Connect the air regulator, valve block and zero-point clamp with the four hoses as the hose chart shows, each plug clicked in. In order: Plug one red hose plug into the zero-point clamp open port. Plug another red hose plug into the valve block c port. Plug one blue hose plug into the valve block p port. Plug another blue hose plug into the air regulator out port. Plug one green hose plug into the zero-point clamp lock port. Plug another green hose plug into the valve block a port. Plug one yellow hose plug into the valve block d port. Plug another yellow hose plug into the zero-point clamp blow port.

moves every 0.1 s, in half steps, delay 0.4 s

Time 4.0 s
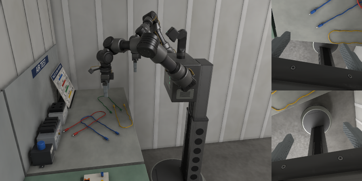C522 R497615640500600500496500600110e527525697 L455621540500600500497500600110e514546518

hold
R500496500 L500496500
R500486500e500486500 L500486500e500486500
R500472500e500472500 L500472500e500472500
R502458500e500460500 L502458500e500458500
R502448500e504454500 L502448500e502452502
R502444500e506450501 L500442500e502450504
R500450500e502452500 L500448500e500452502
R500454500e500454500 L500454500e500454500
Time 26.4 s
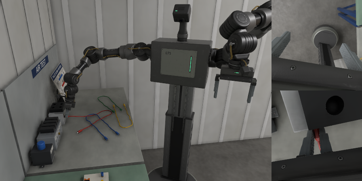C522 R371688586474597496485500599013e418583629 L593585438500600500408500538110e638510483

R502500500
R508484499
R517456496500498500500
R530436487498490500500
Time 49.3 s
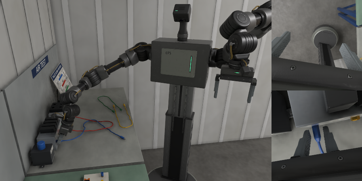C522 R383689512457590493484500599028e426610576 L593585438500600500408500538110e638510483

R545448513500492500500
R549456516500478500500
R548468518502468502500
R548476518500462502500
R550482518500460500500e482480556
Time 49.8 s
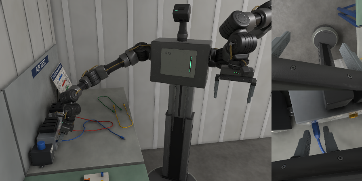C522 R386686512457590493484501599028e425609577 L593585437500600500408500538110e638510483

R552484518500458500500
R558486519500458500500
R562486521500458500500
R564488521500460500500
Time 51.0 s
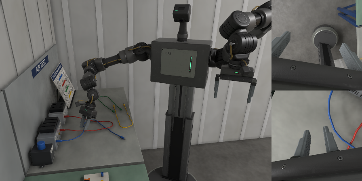C522 R420674524472589463421500561028e418601607 L593585438500600500408500538110e638510483

R568508522498458500500
R566508522498460500500
R566510522498460500500
R564510521498460500500
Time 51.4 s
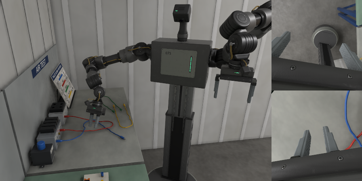C522 R433674528483588456407500537028e418598614 L593585438500600500408500538110e638510483

R560512519498460500500
R556512518498460500500
R555514516498458498500
R553516516498458498500
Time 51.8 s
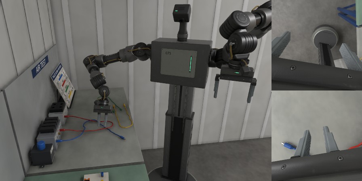C522 R447675533495588452400500510028e419597619 L593585438500600500408500538110e638510483

R547516513498460500500
R543518513500460500500
R537518510500460500500
R533520508498460498500
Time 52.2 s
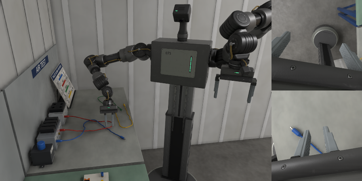C522 R458678537509587452402500481028e419598621 L593585438500600500408500538110e638510483

R528520505498460498500
R522522502498460498500
R516520502500460500500
R510518501500468500500
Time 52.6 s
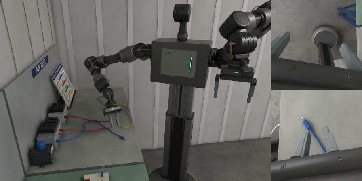C522 R467681539522587456411500455028e420600621 L593585438500600500408500538110e638510483

R504508500500484500500
hold
hold
R500500500500500500500
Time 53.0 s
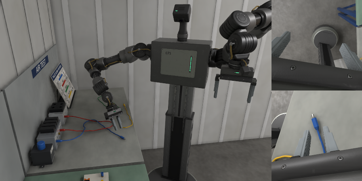C522 R472686540535586463427500432028e421604618 L593585438500600500408500538110e638510483

R500500500
R502504498
R511524489
R520546480e511536473
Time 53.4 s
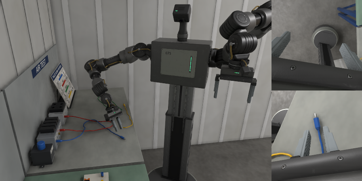C522 R472687540537586465432500427028e421605617 L593585438500600500408500538110e638510483

R523552478500498500500
R518542480
R515532488
R511522493
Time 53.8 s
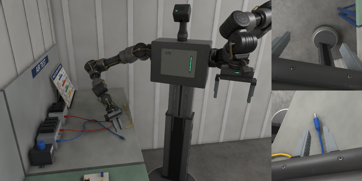C522 R473688539538586465432500427028e421607616 L593585438500600500408500538110e638510483

R504510496
R502502498
hold
R500500500500500500472
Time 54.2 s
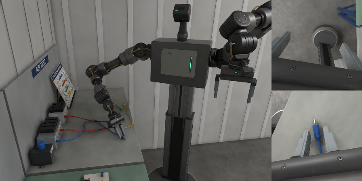C522 R477697535538586466433500426028e424614611 L593585437500600500408500538110e638510483

hold
R500500500
hold
hold
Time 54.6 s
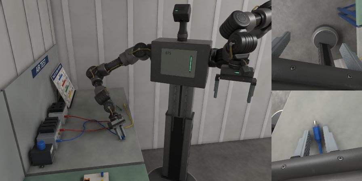C522 R478699535538586466433500426028e425615610 L593585438500600500408500538110e638510483

hold
hold
hold
R494480497500508500500
R489460495500518500500
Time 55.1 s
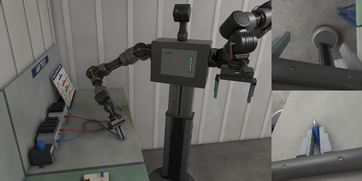C522 R477699535538586466433500426013e424615610 L593585438500600500408500538110e638510483

R479454490498528500500
R475460487498536500500
R470466480500540498500
R464470476500542500500
R457474471500542500500
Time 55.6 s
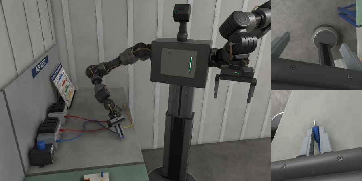C522 R476694534535586463427500432013e424613611 L593585438500600500408500538110e638510483

R453476469500542500500
R450478466500542500500
R446480464500542500500
R442484461500542500500
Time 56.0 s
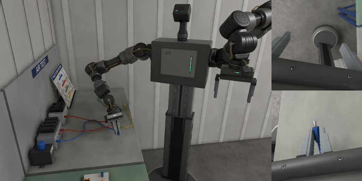C522 R469687530524586454411500454013e422609614 L593585438500600500408500538110e638510483

R438486459500542502500
R436488457500542502500
R433488454500542502500
R433492454500542500500
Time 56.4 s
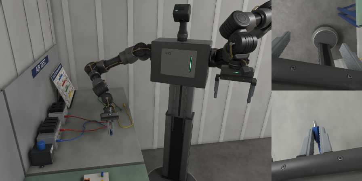C522 R459683523510586449402501482013e422608612 L593585438500600500408500538110e638510483

R433494454500542500500
R431496454500542500500
R429498454500542502500
R431500456500542502500e506506444
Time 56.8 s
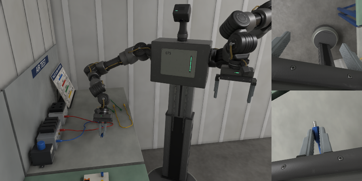C522 R446681514495586449401500511013e422609607 L593585438500600500408500538110e638510483

R433502456500542500500e509508443
R433502456500542500500
R432504458500542500500
R436506459500540502500
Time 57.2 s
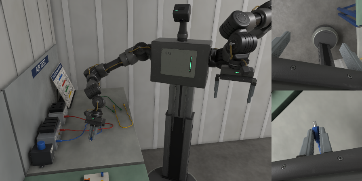C522 R432680505480585452408500539013e423612598 L593585438500600500408500538110e638510483

R438508461500542502500
R442508463502542502500
R444510465500542500500
R447512470500542500500
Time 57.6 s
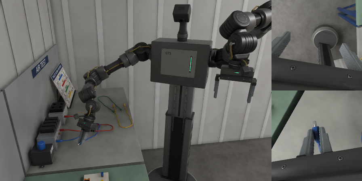C522 R419681496468586460423501564013e425614587 L593585438500600500408500538110e638510483

R451512472500542500500
R456512477500542502500
R462514482500542502500
R467516486500542502500
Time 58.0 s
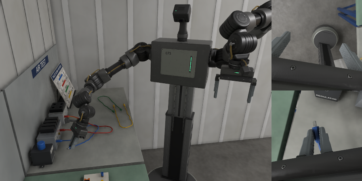C522 R407683489458586471444500583013e430616574 L593585438500600500408500538110e638510483

R473516489500538500500
R483510494500526500500
hold
hold
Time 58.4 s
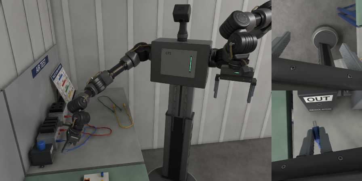C522 R398687484450586486474500596013e438616558 L593585438500600500408500538110e638510483

hold
hold
hold
R487500507
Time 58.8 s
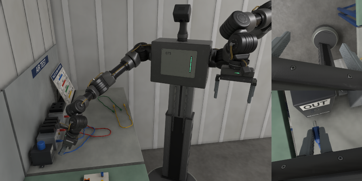C522 R395688483449586492485500599013e441615553 L593585437500600500408500538110e638510483

R475498511
R471498511
R477498503
R480500498
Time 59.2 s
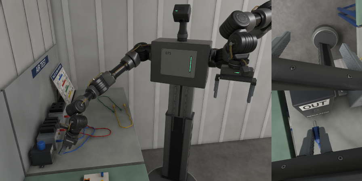C522 R395688483449586492485500599013e441615553 L593585438500600500408500538110e638510483

R480500496e502486486
R486500496500500502500e501488490
hold
hold
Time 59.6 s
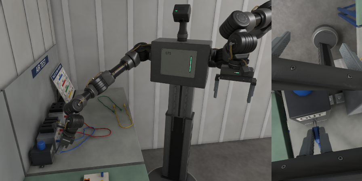C522 R390688485449586492485500599013e440614553 L593585438500600500408500538110e638510483

hold
hold
R486500498
R478500496
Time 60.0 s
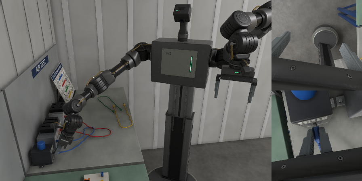C522 R389688485449586492484500599013e440612551 L594585438500600500408500538110e638510483

R474500495
R472500497498500504500
R472502497
R478502496
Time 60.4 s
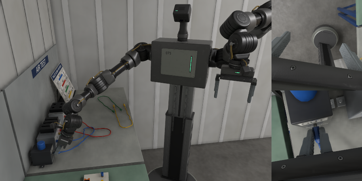C522 R388688484449586492484500599013e440612551 L594585438500600500408500538110e638510483

R496500500
R508500501500502502500
R508500501500500500500
hold
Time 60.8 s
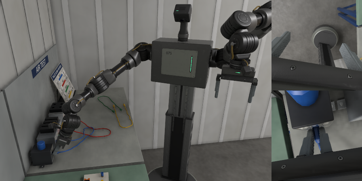C522 R386688484450586492484500599013e441611549 L594585438500600500408500538110e638510483

hold
hold
hold
hold
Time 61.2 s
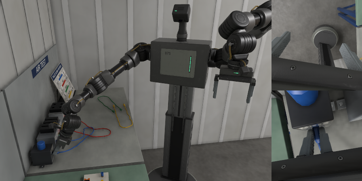C522 R386688484449586492484500599013e440612551 L592585437500600500408500538110e638510482

hold
R506500501500500498515
hold
hold
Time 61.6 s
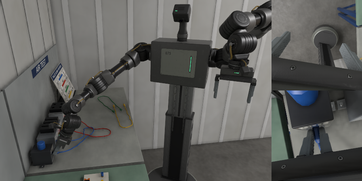C522 R386688484449585492484500599013e440612551 L593585437500600500408500538110e638510483

hold
R509488511
R523468527
R535456546500494500500
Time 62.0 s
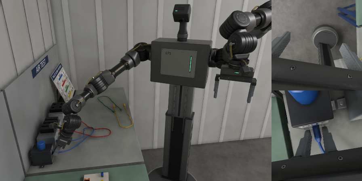C522 R387688484449586492484500599028e440612551 L593585438500600500408500538110e638510483

R539456561500482498500
R540466575502470498500
R539472583502464498500e455502610
R540480589502462496500e459494614
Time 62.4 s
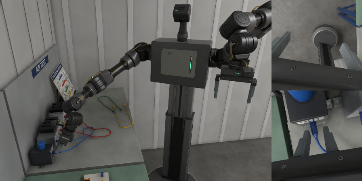C522 R390684487449586491484500599028e438613555 L593585437500600501408500538110e638510483

R544484596502460496500e462484622
R547486602502460496500
R546488606502460496500
R546490606502462496500
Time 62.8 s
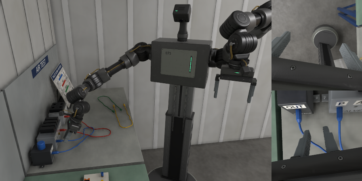C522 R398677502452586482464500593028e429615574 L593585438500600500408500538110e638510483

R546492606502464496500
R546494608502464496500
R546496608502464496500
R546498608502464496500
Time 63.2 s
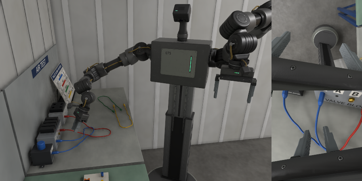C522 R406675522460587471441500581028e422611599 L593585438500600501408500538110e638510483

R546498608502466496500
R546500608502466498500
R546500606502464498500
R546502610502464498500
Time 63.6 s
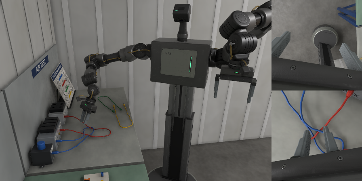C522 R415674543469588464423500564028e419596623 L593585438500600501408500538110e638510483

R544502610500464498500e511408507
R542506611500466498500e511436507
R542506611500464498500
R542508611502464498500
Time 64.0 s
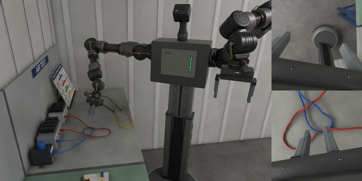C522 R424674564479589460411499545028e419569634 L593585438500600500408500538110e638510483

R542510607502462500500
R542512605502462500500
R543514603502460500500
R539516597502460500500
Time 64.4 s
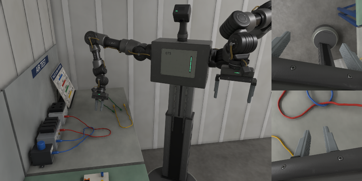C522 R432675586491590457402500522028e421555635 L593585438500600500408500538110e638510483

R536518591504460500500
R533520582504460500500
R528520572504460500500
R525522559502460500500
